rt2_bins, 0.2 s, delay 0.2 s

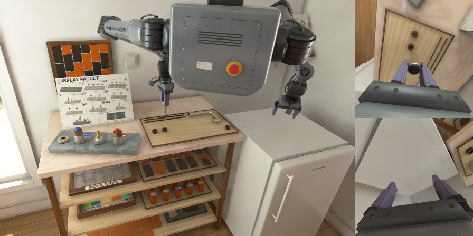R 389 -359 189, 47 0 -88, 0 100 0, 94. L 333 286 187, 0 -1 -100, 76 65 0, 33. Base. Camera -861 -42 766, 86 18 -48, 23 -97 4

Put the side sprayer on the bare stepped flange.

0 128 128 128 128 128 128 0 111 163 128 127 127 136 254 128 128 128
